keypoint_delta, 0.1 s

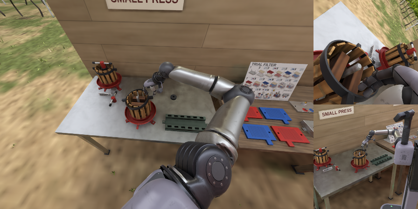R -40 454 434, 6 100 0, -92 5 40, 31, tips 12 17 105, 20 62 106, 5 61 105, -9 34 56. Base. Head -40 52. Camera 712, 0 79 61, 100 0 0

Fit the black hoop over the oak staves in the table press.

R497498501485500484524499515t500503499i500497499m500498500r500500500 B500500500
